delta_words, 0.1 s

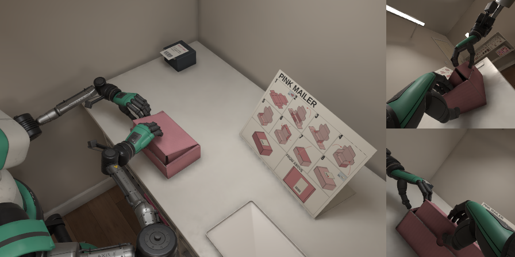R -177 912 770, 30 82 49, 43 -57 70, 35, tips 16 23 124, 21 73 126, 4 73 125, -12 73 121, -28 75 109. L -228 958 901, 60 68 -43, -54 74 40, 46, tips 15 -17 125, 21 -77 125, 4 -77 125, -12 -78 122, -27 -80 109. Base. Camera 1820, -2 75 66, 100 2 0

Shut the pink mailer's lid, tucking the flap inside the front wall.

R right 2 down 11 near 1 tipnear 4 tipleft 2 open 4t500498500i500502499m500502500r499503500l500502500 L left 1 down 12 tipleft 2 close 15t500500500i500501501m500518496r500500500l500500500 B500500500
